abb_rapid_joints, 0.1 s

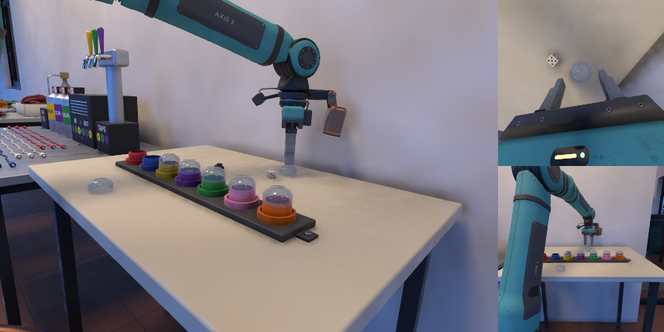R joints 33 14 93 0 73 32, 671 -395 45, 0 0 -100, 91 42 0, 63. Camera 0 -680 191, 84 50 -23, 52 -86 4
MoveAbsJ [32.9,13.8,92.8,0.1,73.3,31.9], vmax, fine, tool0;
g_MoveTo 63.3;

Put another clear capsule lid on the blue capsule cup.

MoveAbsJ [33.0,14.3,94.5,0.1,71.1,31.9], vmax, fine, tool0;
